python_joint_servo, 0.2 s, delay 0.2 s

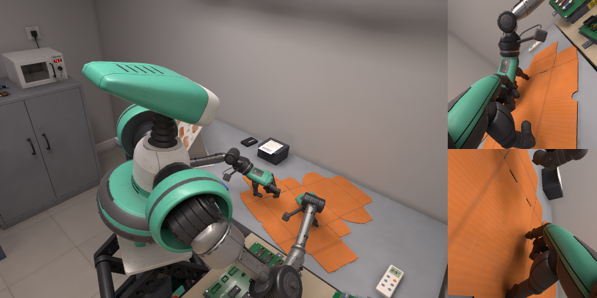R joints 44 29 -46 89 53 -52 -52, 587 -66 10, 48 -8 -87, 19 98 2, 71, tips 11 -10 122, 15 108 123, 6 44 75, -10 41 66, -22 39 60. L joints 13 28 -25 123 42 -54 -20, 453 33 61, 31 -23 -92, -52 77 -37, 28, tips 16 -17 107, 16 -77 108, 6 -44 74, -10 -40 66, -21 -39 60. Torso joints 259. Base. Camera -129 -663 843, 39 75 -54, 90 -44 5
right.servo_j([0.768, 0.509, -0.804, 1.554, 0.926, -0.905, -0.907])
right.gripper.move(0.071)
right.move_thumb(0.011, -0.010, 0.122)
right.move_index(0.015, 0.108, 0.123)
right.move_middle(0.006, 0.044, 0.075)
right.move_ring(-0.010, 0.041, 0.066)
right.move_little(-0.022, 0.039, 0.060)
left.servo_j([0.219, 0.495, -0.441, 2.139, 0.738, -0.950, -0.352])
left.gripper.move(0.028)
left.move_thumb(0.016, -0.017, 0.107)
left.move_index(0.016, -0.077, 0.108)
left.move_middle(0.006, -0.044, 0.074)
left.move_ring(-0.010, -0.040, 0.066)
left.move_little(-0.021, -0.039, 0.060)
torso.move(0.259)
base.move(0.000, 0.000, 0.000)

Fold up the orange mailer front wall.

right.servo_j([0.766, 0.498, -0.812, 1.519, 0.934, -0.898, -0.923])
right.gripper.move(0.070)
right.move_thumb(0.019, -0.008, 0.123)
right.move_index(0.019, 0.113, 0.120)
right.move_middle(0.006, 0.043, 0.076)
right.move_little(-0.021, 0.039, 0.060)
left.servo_j([0.179, 0.355, -0.515, 2.213, 0.338, -1.247, 0.021])
left.move_thumb(0.016, -0.017, 0.106)
left.move_middle(0.006, -0.044, 0.073)
left.move_ring(-0.010, -0.041, 0.065)
